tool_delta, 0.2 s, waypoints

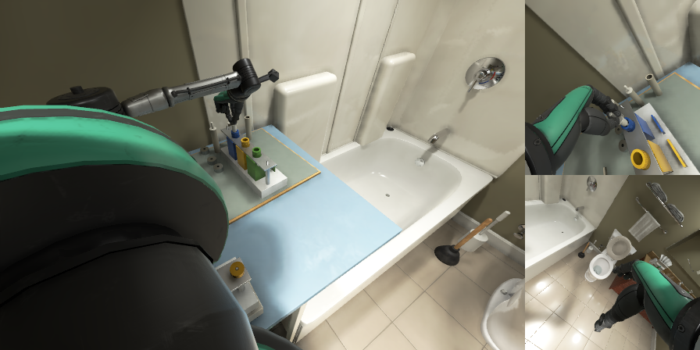R 584 46 -138, 0 100 0, 76 0 65, 96, tips 15 -12 123, 21 106 124, 4 106 125, -13 107 122, -28 104 102. L -108 357 662, -9 99 12, 57 15 -81, 0, tips 15 -40 124, 24 -53 125, 6 -55 125, -10 -41 60, -21 -40 55. Base. Head 50 42. Camera 558, -2 68 73, 100 2 0

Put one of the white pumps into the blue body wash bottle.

R500500500 L500502511t500494498i499503499m500502499r500500500l501501500 B500500500 E499499
